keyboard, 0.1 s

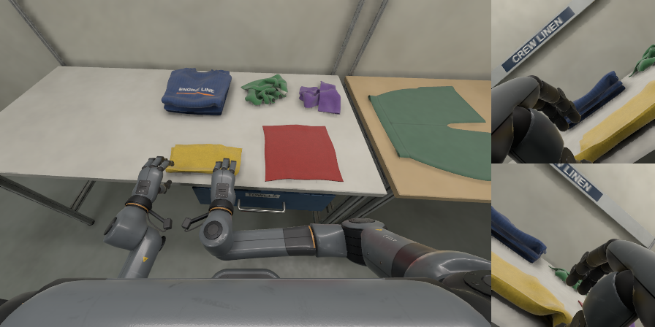R -73 526 321, 4 72 70, 5 -70 71, 47, tips 17 15 124, 26 79 125, 6 79 124, -15 79 121. L -262 531 330, 6 72 69, -5 69 -72, 47, tips 17 -15 123, 26 -79 125, 6 -79 124, -15 -78 121. Base. Head 0 55. Camera 1402, 0 82 57, 100 0 0

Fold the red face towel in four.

R> d2 r5 s4 k1 L> d1 r5 s3 k1 x1
